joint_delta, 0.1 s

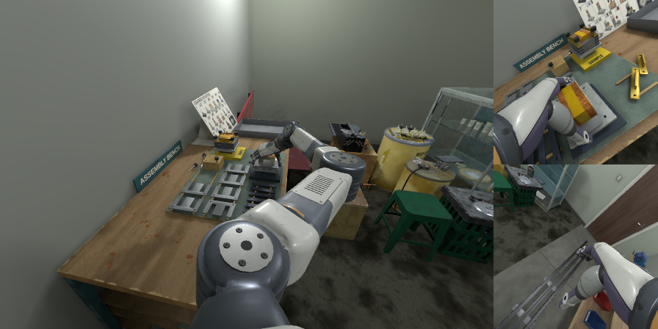R joints 96 15 -73 84 -121 94 -117, 624 2 275, 0 0 -100, 100 0 0, 96, tips 15 -12 123, 21 106 124, 4 106 125, -13 107 122, -28 104 102. L joints 82 38 96 54 -118 -56 75, 254 880 79, 8 24 -97, 88 -47 -4, 96, tips 15 10 123, 24 -128 112, 4 -109 127, -13 -106 122, -34 -114 96. Torso joints 674. Base. Head 83 31. Camera 61 90 558, 10 85 -52, 99 -12 0

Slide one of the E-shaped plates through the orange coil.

R500501500500500500500500 L500501498496499497502500t499493502i499500500m500504501r501504501l500499499 B500500500
